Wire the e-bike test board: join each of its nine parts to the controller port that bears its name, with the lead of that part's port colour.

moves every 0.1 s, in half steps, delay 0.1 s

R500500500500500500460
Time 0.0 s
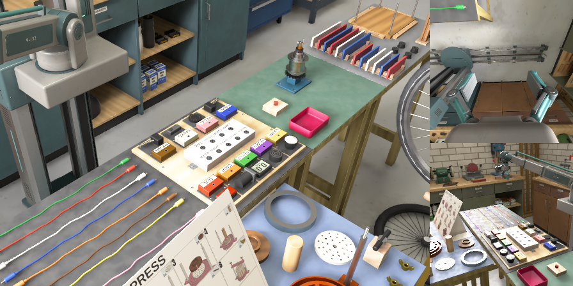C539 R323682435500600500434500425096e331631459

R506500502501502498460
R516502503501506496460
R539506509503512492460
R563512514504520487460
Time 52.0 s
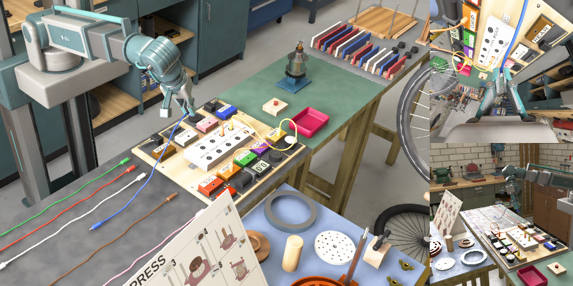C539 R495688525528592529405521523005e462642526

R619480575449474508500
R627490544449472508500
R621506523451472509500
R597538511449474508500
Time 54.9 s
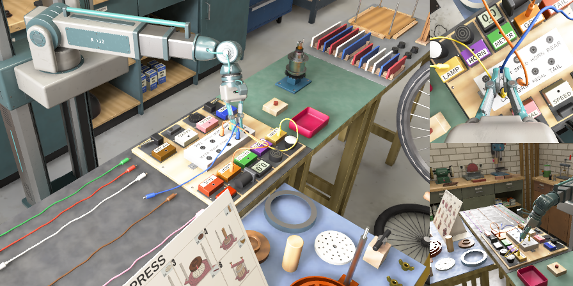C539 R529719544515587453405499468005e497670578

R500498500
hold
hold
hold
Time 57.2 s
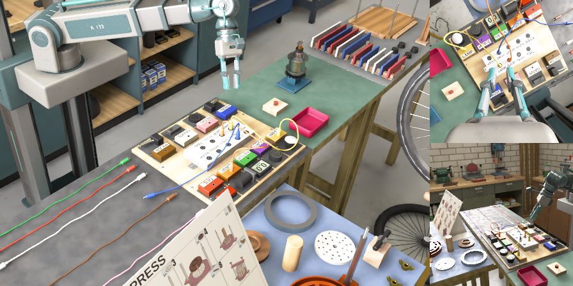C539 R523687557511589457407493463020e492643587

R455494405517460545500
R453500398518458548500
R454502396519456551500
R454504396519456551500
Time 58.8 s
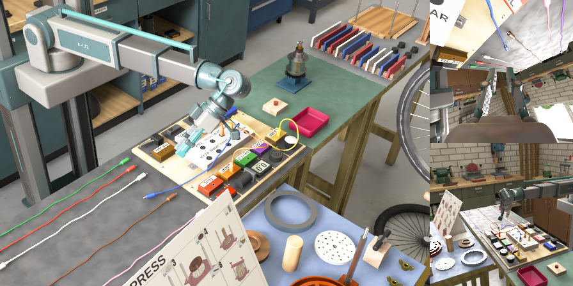C539 R488708500438572469521477405020e502668531

R452576459516464541500
R463564467512470533500
R473546479508480521500
R485530487504488512500
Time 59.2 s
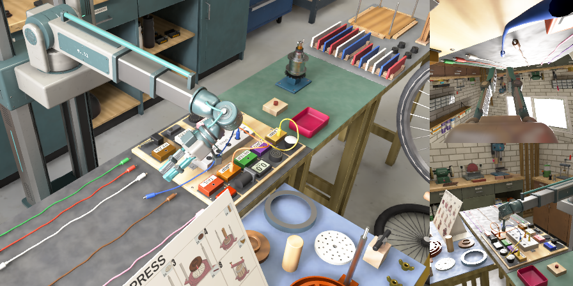C539 R479723492429558460546495411020e499687529

R494514494503494505500
hold
hold
hold
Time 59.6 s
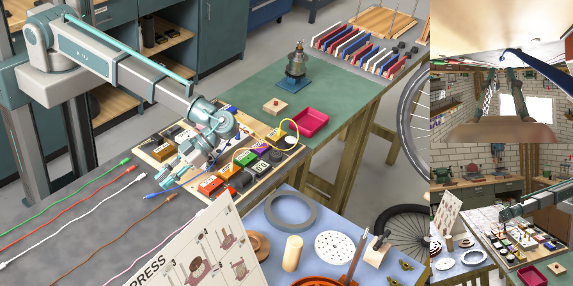C539 R477726490428555457551500414020e498692529

R495506496501502498500
R490514492501506496500
R485522487504510493500
R482526484505512491500
R484526486504510493500
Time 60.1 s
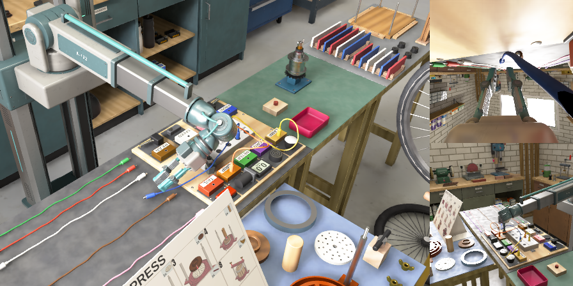C539 R476728489428557460549500413020e496693526

R488524492
R493520496
R497514497
hold
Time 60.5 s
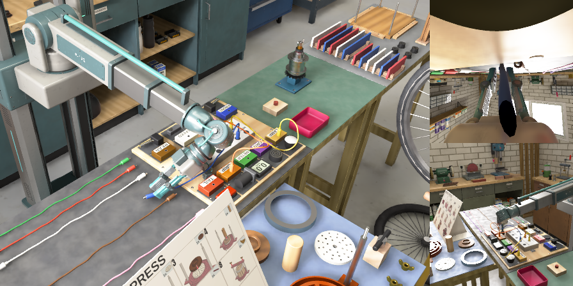C539 R473733487428560464545500411020e495695523

R500502500
R500502500501500498490
R500502500501500498490
R500502500500500500490
R500502500500500500500
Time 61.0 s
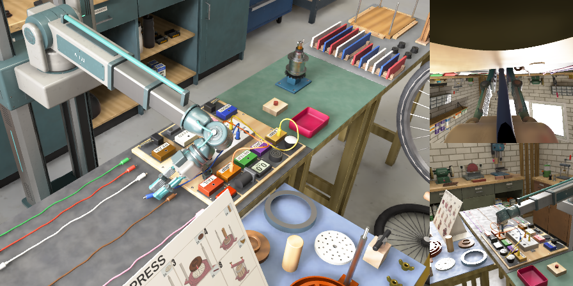C539 R473733487429560464545500411020e494695522

R500502500500500500487
hold
hold
hold
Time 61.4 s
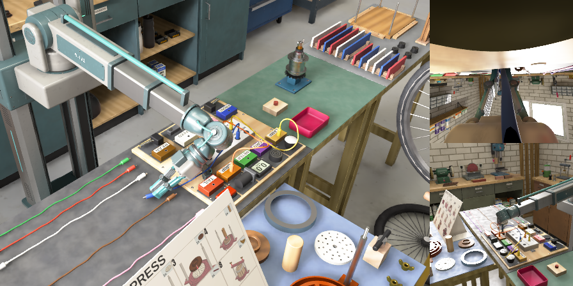C539 R473733487428560464545500411010e494696522

hold
hold
hold
hold
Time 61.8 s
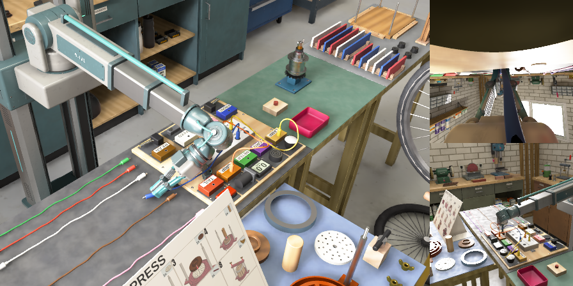C539 R473734487428560464545500411005e494696523

R502492501499500497500
R504480506497500497500
R511454518492502491500
R517432533487502483500
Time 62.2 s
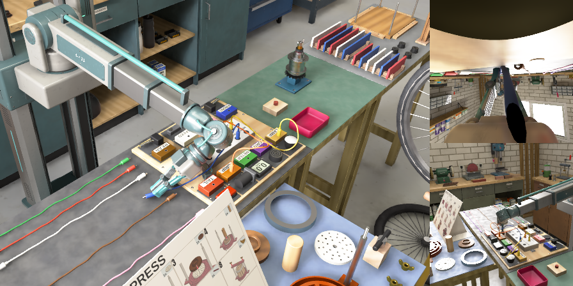C539 R474732487429560464545499411005e494694523

R525408550480502472500
R533392566473504466500
R538380576471506459500
R541376579471508455500
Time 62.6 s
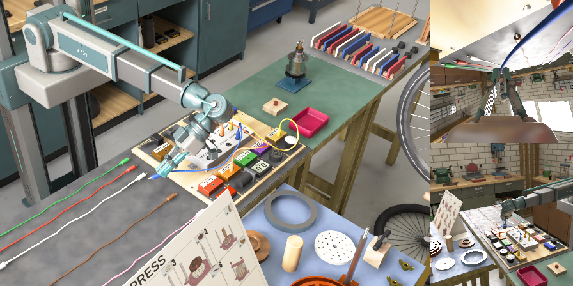C539 R478718495438566458542483411005e492679533

R541376581474510451500
R540380583476510452500
R543394586480512451500
R549412594483512450500
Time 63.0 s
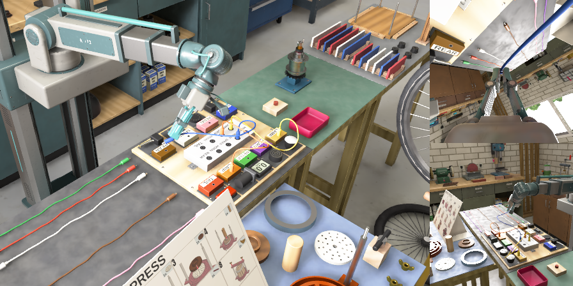C539 R485696509455574449529458414005e489657550

R555436602485514449500
R560460612488514448500
R562478617492514447500
R563488622496514448500
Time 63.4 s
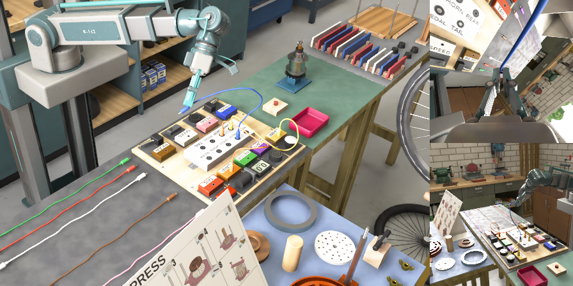C539 R494682527475579444506444418005e486644568

R564492624499516447500
R565496622501516446500
R564500620505518447500
R561508615509518446500
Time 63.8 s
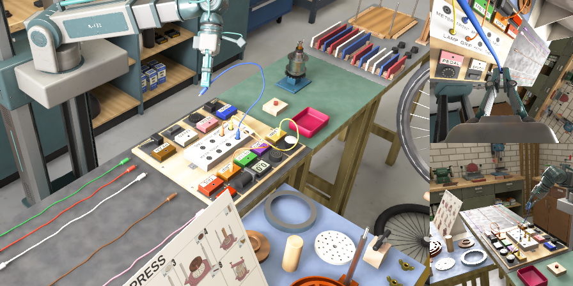C539 R505681549496582443480444420005e484641587

R555526607513518447500
R547550595517516449500
R538578578518516451500
R531602565520518452500
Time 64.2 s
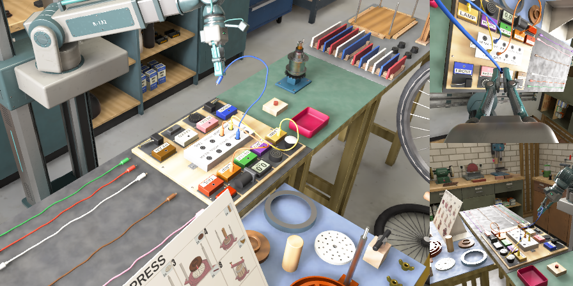C539 R515684568517583448456459420005e482644600

R526616557524518453500
R522620549525516456500
R516608541523512463500
R513590530520510473500
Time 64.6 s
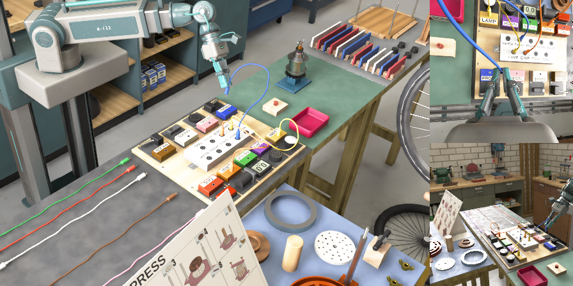C539 R520703579535582455439484423005e475660606

R508562520514506484500
R505538510
hold
R500506500
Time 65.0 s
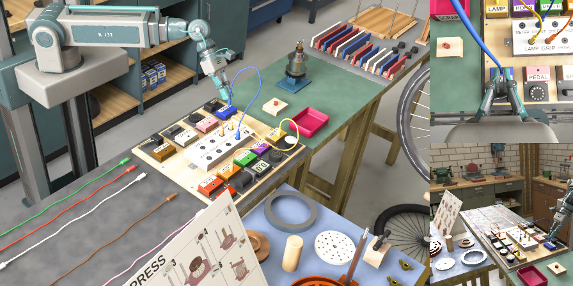C539 R522716583544581461434499425005e472670607

hold
hold
hold
hold
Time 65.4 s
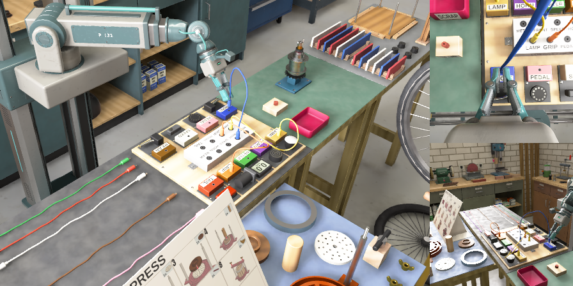C539 R522716583544581461434500425005e472671607

R501506498499500497500
R499512496497500495500
R499516497
R499516497
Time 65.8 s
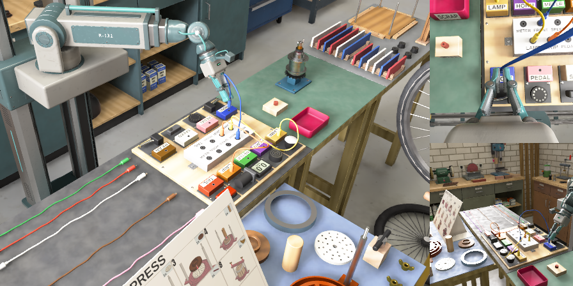C539 R522717583545580461434500425005e471672607

R500518500
R500520500
R500524500
R500526500
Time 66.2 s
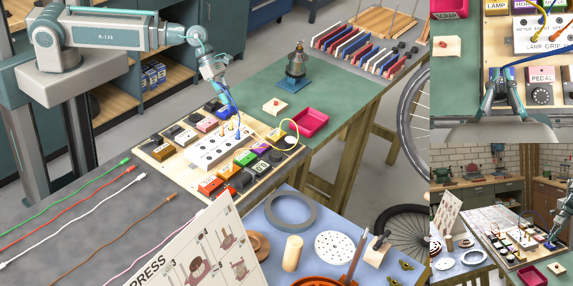C539 R522719583547579460434501425005e470674607

R501526498
hold
hold
hold
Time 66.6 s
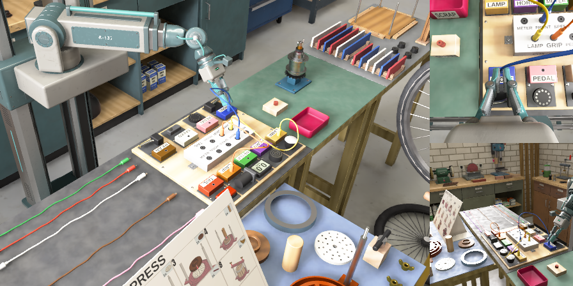C539 R522721583547578459434501425005e470676607

R503510499
R503502499
R501500498
R501498498
